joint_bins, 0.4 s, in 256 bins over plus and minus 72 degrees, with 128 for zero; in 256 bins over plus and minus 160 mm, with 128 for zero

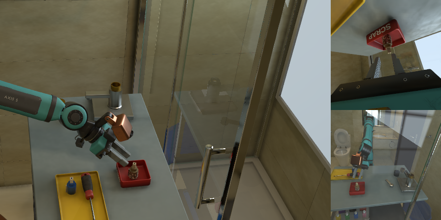R joints -7 -14 125 -32 22 39, 658 32 939, 77 -10 -63, 13 99 0, 32. Base. Camera 644 -1308 2104, 7 81 -58, 99 -1 11

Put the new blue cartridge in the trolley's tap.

145 115 137 193 133 48 74 128 128 128
